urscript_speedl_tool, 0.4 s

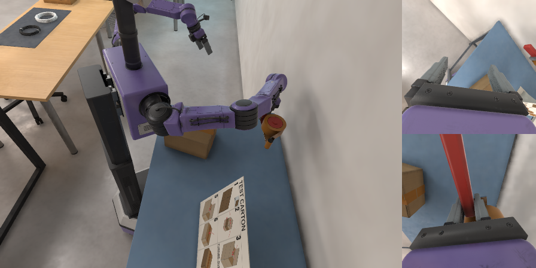R 365 838 859, -3 100 0, 99 2 14, 26. L 63 690 1215, 47 88 1, 44 -23 -87, 94. Base. Camera 1054, 4 76 65, 100 -6 0

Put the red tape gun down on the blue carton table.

speedl(in_tool([0.013, -0.001, 0.240, -0.04, -0.05, -0.02]), a=5) # right
rq_move(255) # right
speedl(in_tool([0.000, 0.000, 0.000, 0.00, 0.00, 0.00]), a=5) # left
rq_move(0) # left
set_base([0.000, 0.000, 0.000])
